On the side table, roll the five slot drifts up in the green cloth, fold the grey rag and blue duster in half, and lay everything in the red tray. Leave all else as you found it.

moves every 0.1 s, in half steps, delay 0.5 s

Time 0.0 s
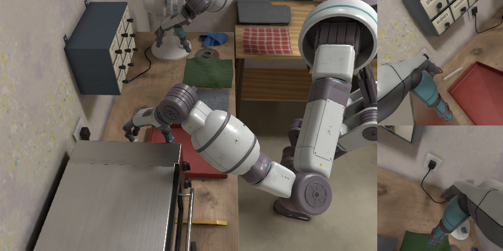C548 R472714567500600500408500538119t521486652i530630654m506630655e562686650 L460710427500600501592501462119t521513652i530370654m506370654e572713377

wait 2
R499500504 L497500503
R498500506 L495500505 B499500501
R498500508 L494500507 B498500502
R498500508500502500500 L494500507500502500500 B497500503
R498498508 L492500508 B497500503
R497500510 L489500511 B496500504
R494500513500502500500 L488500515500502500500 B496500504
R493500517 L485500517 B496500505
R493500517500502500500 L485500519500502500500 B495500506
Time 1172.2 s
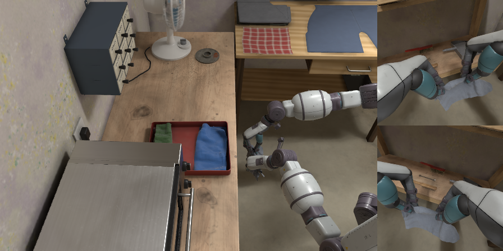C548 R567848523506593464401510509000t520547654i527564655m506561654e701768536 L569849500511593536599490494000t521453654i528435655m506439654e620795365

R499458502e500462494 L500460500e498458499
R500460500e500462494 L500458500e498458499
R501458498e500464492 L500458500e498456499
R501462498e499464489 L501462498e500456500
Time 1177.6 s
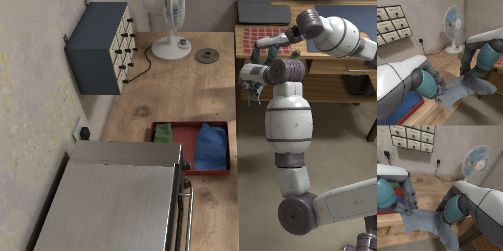C548 R560714522473593474414490550000t520547654i527564655m506561654e696724548 L551716500509593537587511452000t523453654i534437655m506441654e576740375

Re522436541
Re521436539
Re517436536 L500500500
Re516438533
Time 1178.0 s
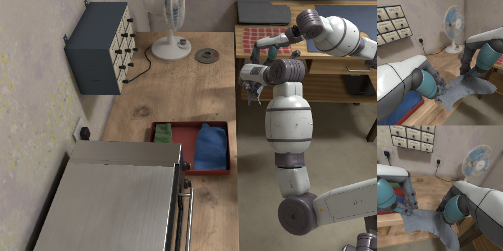C548 R560714522474593474414490550000t520547654i527564655m506561654e696721550 L551716500509593537587511452000t523453654i534437655m506441654e576740375

Re513438528
Re512440526
Re510440523
Re508440523
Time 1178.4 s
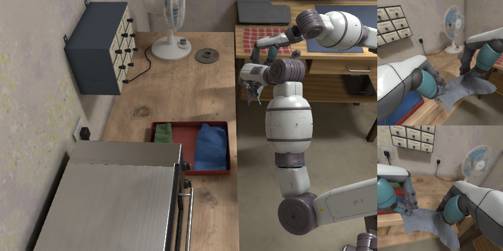C548 R560714522473593474414489550000t520547654i527564655m506561654e700708558 L551716500509593537587511452000t523453654i534437655m506441654e576740375

Re507444521
Re504448516
Re503448513
Re505446514
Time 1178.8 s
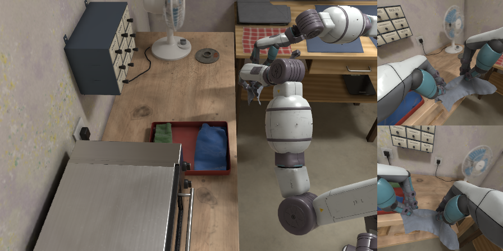C548 R560714522473593474414489550000t520547654i527564655m506561654e702698563 L551716500509593537587511452000t523453654i534437655m506441654e576740375

Re501450511
Re501448511
Re502456509
R501500502
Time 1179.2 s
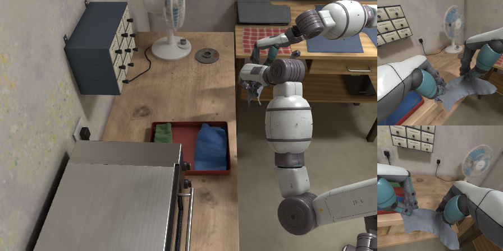C548 R560714522473593474414489550000t520547654i527564655m506561654e704684568 L551715500509593537587511452000t523453654i534437655m506441654e576740376

hold
hold
hold
Le482484489
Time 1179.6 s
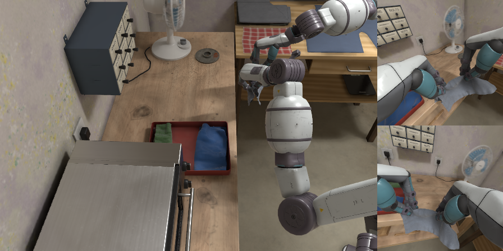C548 R560714522473593474414489550000t520547654i527564655m506561654e704674570 L551716500509593537587511452000t523453654i534437655m506441654e576740375

Le460464471
Le446446461
Le445440458
Le446436461
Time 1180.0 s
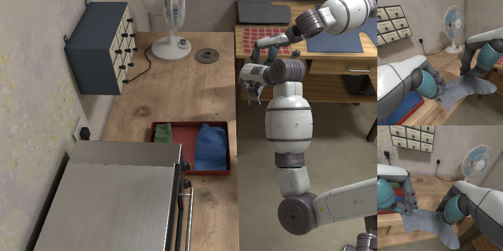C548 R560714522473593474414490550000t520547654i527564655m506561654e704673570 L551716500509593537587511452000t523453654i534437655m506441654e576740376

L498500499e450434464
Le451432466
L499498498e455430469
Le458430472
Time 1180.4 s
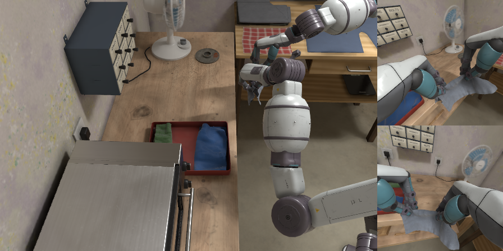C548 R560714522473593474414490550000t520547654i527564655m506561654e704673570 L552716500508593537587511452000t523453654i534437655m506441654e566731369

L499498498e461428475
Le465428478
R500500500 L498498499501498498500e468426481
Le469424483
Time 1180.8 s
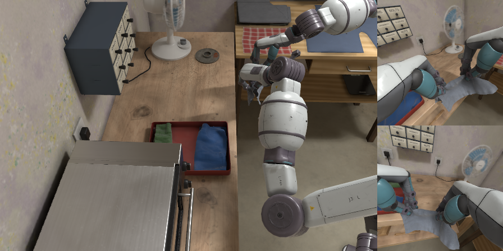C548 R560714522473593474414490550000t520547654i527564655m506561654e704673570 L552716500508593536587511452000t523453654i534437655m506441654e556717361

L498498499e473424484
Le476428487
L499498498e484444491
hold
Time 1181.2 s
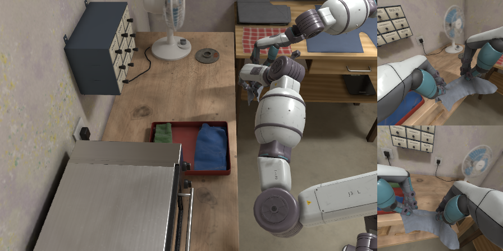C548 R560714522473593474414490550000t520547654i527564655m506561654e704673570 L551716500508593537587511452000t523453654i534437655m506441654e548702357

hold
hold
hold
hold
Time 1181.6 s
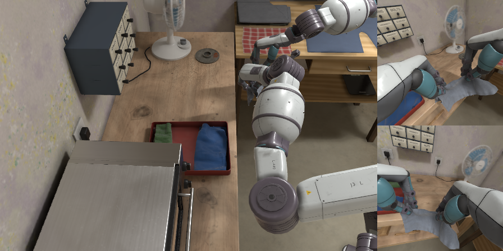C548 R560714522473593474414490550000t520547654i527564655m506561654e704673570 L551716500508593537587511453000t523453654i534437655m506441654e543688354

hold
B500499501
B502496503
B504492506
B505488510
B506484513
B508480516
